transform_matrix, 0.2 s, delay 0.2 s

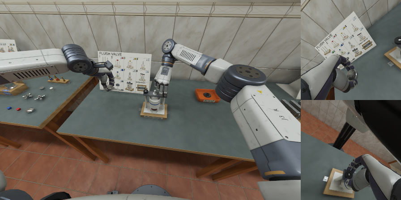R 563 -50 177, 0 0 -100, -95 31 0, 21, tips 15 26 124, 24 63 125, 6 62 125, -10 40 64, -21 39 57. L 567 257 202, 0 0 -100, -100 8 0, 34, tips 15 -22 124, 23 -70 125, 6 -71 126, -10 -43 56, -22 -42 51. Base. Head 3 45. Camera 132 6 541, 71 4 -70, 6 -100 0
right matrix: -0.309 -0.951 0.000 0.563 -0.951 0.309 -0.003 -0.050 0.003 -0.001 -1.000 0.177; gripper: 0.021; thumb: 0.015 0.026 0.124; index: 0.024 0.063 0.125; middle: 0.006 0.062 0.125; ring: -0.010 0.040 0.064; little: -0.021 0.039 0.057
left matrix: -0.076 -0.997 -0.002 0.567 -0.997 0.076 0.000 0.257 0.000 0.002 -1.000 0.202; gripper: 0.034; thumb: 0.015 -0.022 0.124; index: 0.023 -0.070 0.125; middle: 0.006 -0.071 0.126; ring: -0.010 -0.043 0.056; little: -0.022 -0.042 0.051
base: 0.000 0.000 0.000
head: 0.056 0.781

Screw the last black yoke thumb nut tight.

right matrix: -0.913 -0.408 -0.003 0.563 -0.408 0.913 -0.008 -0.051 0.006 -0.006 -1.000 0.177; gripper: 0.006; thumb: 0.016 0.037 0.121; index: 0.023 0.057 0.124; middle: 0.006 0.056 0.123; ring: -0.010 0.040 0.059; little: -0.020 0.039 0.054
left matrix: -0.077 -0.997 -0.005 0.567 -0.997 0.077 0.001 0.256 -0.001 0.005 -1.000 0.202; gripper: 0.019; thumb: 0.015 -0.030 0.122; index: 0.023 -0.066 0.125; middle: 0.006 -0.067 0.125; ring: -0.011 -0.043 0.056; little: -0.021 -0.041 0.052
head: 0.054 0.781
